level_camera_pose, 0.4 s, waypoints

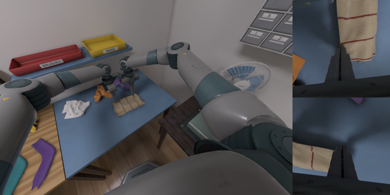R -105 597 560, 10 99 -13, 82 0 57, 2. L -233 598 479, 10 99 -14, 55 -17 -82, 2. Base. Head -23 49. Camera 652, 0 76 65, 100 0 0
R474649390510599487582500557002 L442649370510599486555483418002 B500500500 E500500

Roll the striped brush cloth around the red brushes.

R474650390510599487582499557000 L441650370510598485555483418000
